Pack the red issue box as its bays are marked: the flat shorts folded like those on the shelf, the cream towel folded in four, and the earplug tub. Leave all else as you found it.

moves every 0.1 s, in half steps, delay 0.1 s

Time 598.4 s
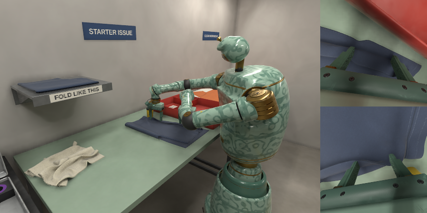C519 R491631564500600500410500545073e550576606 L544631545508597522593500464089e537589461

R500494500 L504484501498500499500
R502488501 L503470503496500500500
R502484501 L500458496495502502500
R502480501 L494456483492504504493
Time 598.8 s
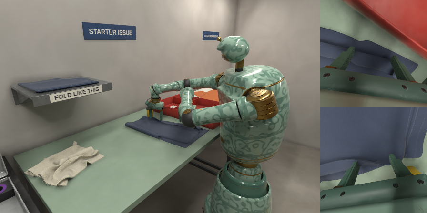C519 R491630564500600500410500544073e550576606 L545627545508598521593500464089e537586463

R496480499 L487458467492508504500
R494482498500498500494 L482464457492510505495e482474479
R492484497 L478468451492512505500
R492484497500498500489 L476468449490512505495
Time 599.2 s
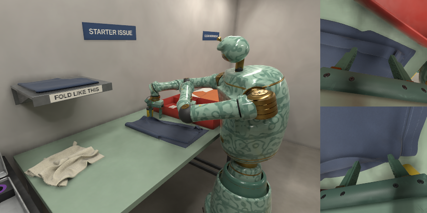C519 R490626564500600500410500544067e549573605 L540618536505599514590501457077e532578459

R491486497500496500500 L477468447490512503500
R489488496500494500490 L477468447490512505495
R487488495500494500500 L477468447490512505500
R485488494500494500489 L477468447490512505495
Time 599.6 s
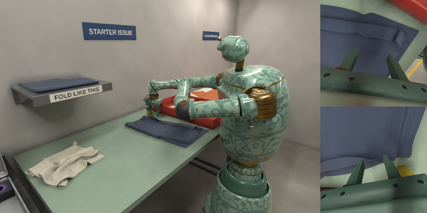C519 R488624564500600500409500541046e548573604 L536612527503600508587501450067e528573453

R485490494500494500500 L477468447490512503500
R485490494500494500495 L476470449490512503497
R487492495 L481476459492510504500
R491494497501498503500 L489482472495506502500e495488483
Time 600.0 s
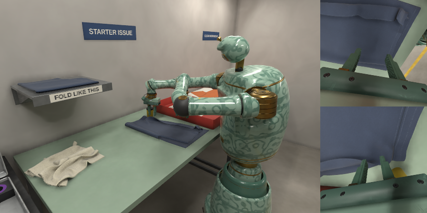C519 R484621562501600500407501537030e545572601 L531605515500600502581501442059e525564444

L495490485
R500498500500498500500
hold
R500498500500500500500
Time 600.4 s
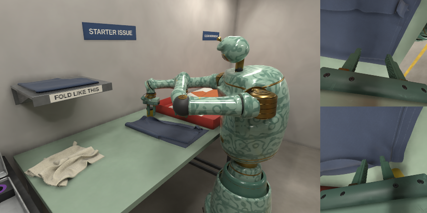C519 R483621562500600500407500536030e545572601 L530604513500600500581500441059e525563443

R503500499500502500506 L502502501500500500503
R510502491 L508510503
R518504481500502500510 L514522507503496497504
R526504471 L521534512508492496500
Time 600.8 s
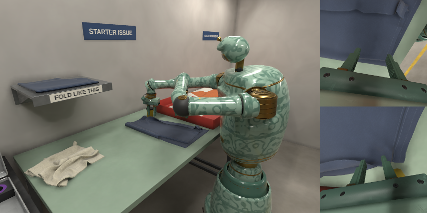C519 R484622561500600500407500537046e545572601 L531605514501600501581500442066e525564443

R530506466500502500511 L525542513508490496504
R533506463500504500500 L527544514508490496500
R534506461500504500510 L529544515508492495504
R534506461 L527544514510492495500
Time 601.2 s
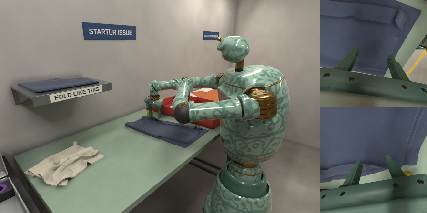C519 R491623553500600501408500539067e545572601 L536616517504600507585500448074e526575443

R533508463498502499508 L527544514510490495504e516558497
R531514467498504499500 L527544514508490495500
R529520474 L526544516508490495500
R527528484 L523544519
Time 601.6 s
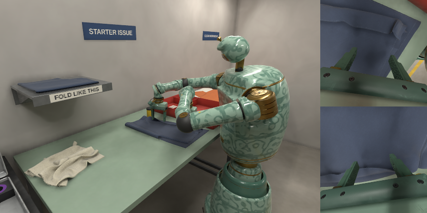C519 R498626546500600500409500541075e545574601 L542625520507599514589500454078e530586443

R524534492 L521544518504496500500
R518532498 L515534516
R513522500 L512522513
R512510509 L512510515503500499500
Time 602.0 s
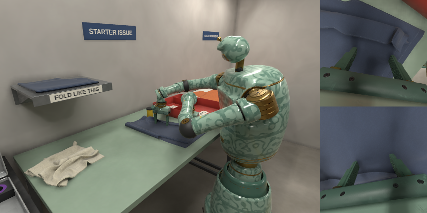C519 R501632545500600500409500541075e547577601 L545632524507599516590500456078e532591445

R512502519 L512502519505500498500
R512500524 L513498522505500498500
R512500524 L513498522505500498500e510514514
R512498524 L514498520505500498500
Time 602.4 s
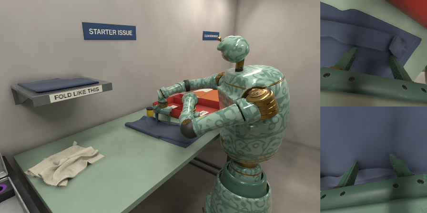C519 R504633550500600500409500541075e551577605 L548633528509598519590500456078e535594448

R511498523 L514498520505500498500
R511498523 L513498522505500498500
R512498524 L515498523505500498500
R512498524 L516498521507500498500
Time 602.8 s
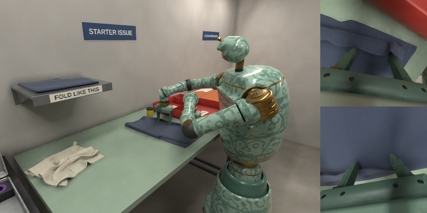C519 R506633554500600500409500541075e553577608 L550633532511597522590500456078e536595450

R512498524 L514498520507500498500
R513498522 L514496520508500496500
R512498524 L513494522508500496500
R512496524 L515494523508500496500
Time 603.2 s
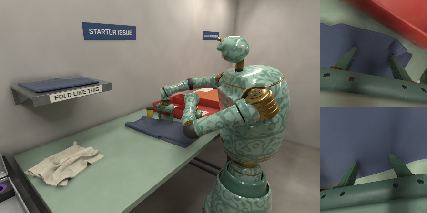C519 R509633559500600500409500541075e559576613 L553633537513595527590500456078e538597453

R512496524 L514496520508500496500
R511496521 L514496520510500495500
R511496521502500501500 L514496520508500495500
R508496514 L510496512505500498500
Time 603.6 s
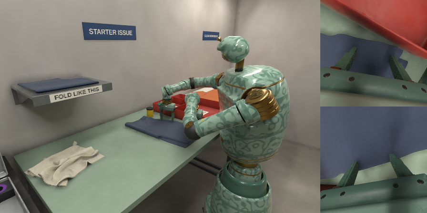C519 R511632564500600500409500541075e563574616 L556632542516593533590500456078e540599455

hold
hold
L500500500
hold
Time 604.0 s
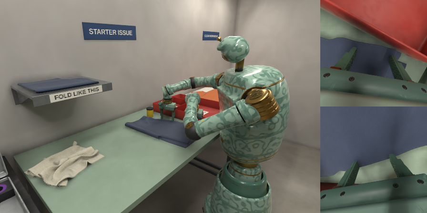C519 R512632565500600500409500541075e563574616 L557632542516593534590500456078e540600455

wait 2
R500498500
hold
R500500500
R500500500
hold
R500492500 L499488497497502501500
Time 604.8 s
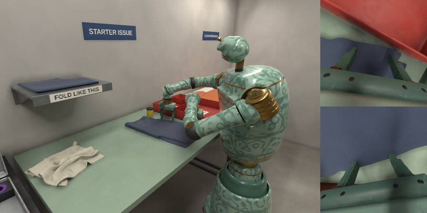C519 R511632565500600500409500541075e563574616 L557632542516593534590500456078e540600455

R502484501500502500500 L494470493494504504500
R502472501 L482452485492506505500e479458509
R504464501500502500500 L467446473487508506500
R506460502500504500500 L456448462485508507497
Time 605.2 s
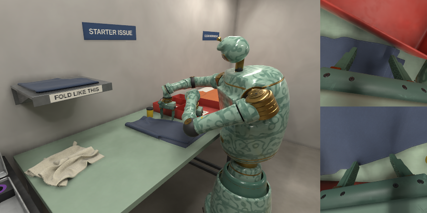C519 R512628565500600500409500542075e563572617 L554624540515595529588500453078e536592456

R510462502500506500500 L448452455486510510500
R510462502500508500497 L443458451486510508500
R513464499500510500500 L440460450486510508500
R514468497501512498500 L436462449486508508495
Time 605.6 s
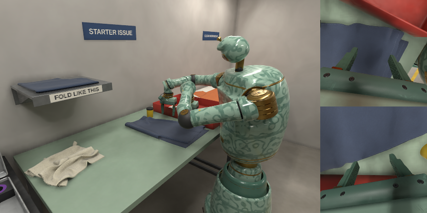C519 R513621566499600500411499545072e564569618 L544616532511597520585501448075e531582453

R517470495501514498500 L434464448486510510500e482456474
R519472494500514500497 L432472453486510508500
R524476492500512500500 L428478458489508507500
R526480488498512499500 L425484461492506505500
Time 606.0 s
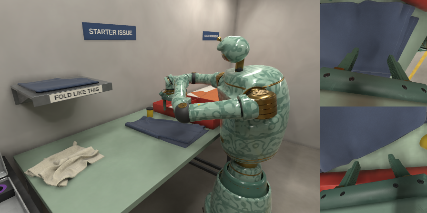C519 R517614565499600500416499555069e565564619 L528608520506599509581500441070e526571446

R527482484498510499500 L421490466494506504500
R528484483500508500500 L417494469494506504496
R530486481501508498500 L417498471496506505500e500502500
R531488480500508500496 L416498473495506507500e502506505
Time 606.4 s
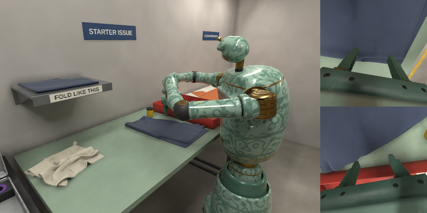C519 R523611561500600500421500561069e566562619 L511606513504600504578499437066e526569444

R532492478500508500500 L416500473495504507500
R531494480498508499500 L427500477496504505500
R523496483 L446500484497504503500
R514498490500502500500 L467500490499502504500
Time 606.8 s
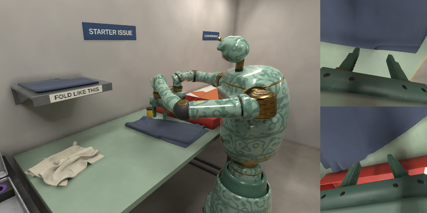C519 R528609557499600500424500565065e566561619 L496606508501600501576500435066e526569446

R507498494
L498500499
hold
hold
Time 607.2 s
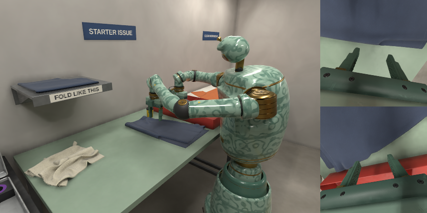C519 R530609556500600500425500566065e565561619 L491606507500600500575500434066e526569447

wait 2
R500500500 L500500500
Re503498499 Le507500505
Re505492498 L502500501e511496506
R503500499e505488498 Le514490507
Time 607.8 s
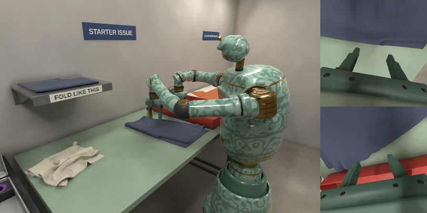C519 R530609556500600500424500566065e566560619 L491606507500600500575500434066e527568447

Re508486496 Le517488506
Re510482497 Le519484507
Re510480495 L500502500e520482510
R502500501500500500500e510478495 Le522480510
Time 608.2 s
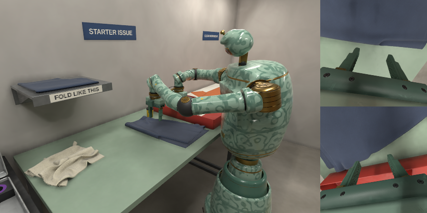C519 R530609556500600500424500566065e567557618 L491607507500600500575500434066e531565449

Re510478495 L500498500e522478510
Re510478495 Le520476510
Re508478495 Le520476510
R500498500e508478495 Le518474509
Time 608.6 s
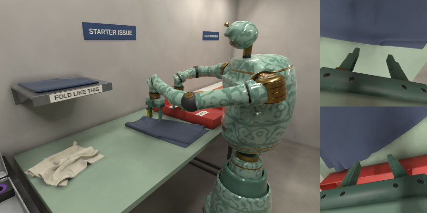C519 R530609556500600500425500566065e569552617 L491607507500600500575500434066e536560451

Re508482495 L502498501e516476508
Re506486496 Le512480507
Re505488498 L500496500e509484503
R500496500 Le508488503
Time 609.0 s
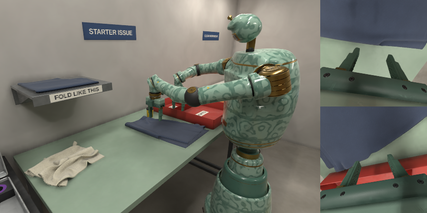C519 R530609556500600500425500566065e571549616 L491607507500600500575500434066e538556453

R500496500
hold
hold
hold
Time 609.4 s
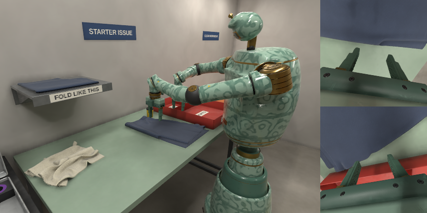C519 R530609556500600500425500566065e571548616 L491606507500600500575500434066e539555454

L501498498
R501498498 L501498496 B500500499
R500498496 L500498496 B500500498
R496498492 L498498493500498500500 B499500496
R495498492500498500500 L498498489 B499500495
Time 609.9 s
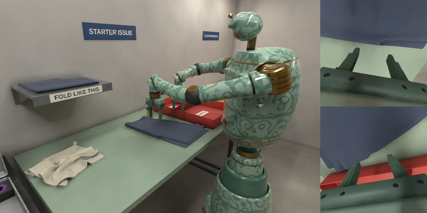C519 R530609556500600500425500566065e571548616 L491606507500600500575500434066e539555453

R495498492 L499498487500498500500 B500499494
R493498489500496500500 L497498484500496500500 B500499493
R490500488500496500500 L498500482500496500500 B499500491
R488500485500496500500 L498500478500496500500 B499500489
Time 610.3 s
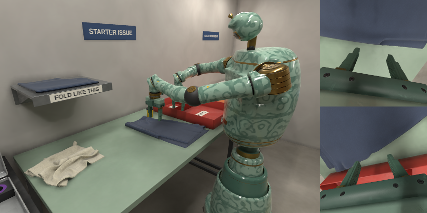C519 R530609556500600500425500566065e571548615 L491606507500600500575500434066e538555452

R490498481500496500500 L498498476500496500500 B499500488
R488498481500494500500 L496498475500494500500 B499499488
R486498480500494500500 L495500473500494500500 B499499486
R485498477500494500500 L494500470500494500500 B499500485
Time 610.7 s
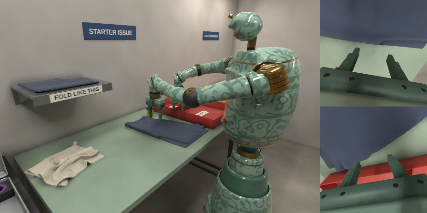C519 R530609556500600500425500566065e572549615 L491606507500600500575500434066e536557451

R484500475500494500500 L495498468500494500500 B499500484
R483500472500492500500 L494498464500492500500 B498499483
R482498474499492502500 L494500464500492500500 B498499482
R482498474499492502500 L497500463500492500500 B498499481
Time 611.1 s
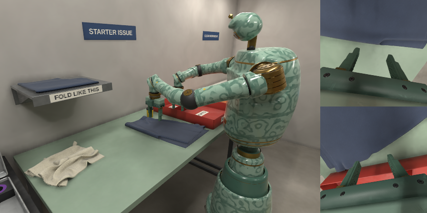C519 R530609555501600500424500565065e573550613 L491606507500600500576500434066e533558449

R480498469500492500500 L496498458500492500500 B499499480
R478500466500492500500 L493498457500492500500 B499500479
R478500468500492500500 L491500456501492498500 B498500478
R478498466500492500500 L493500455499492497500 B498499478
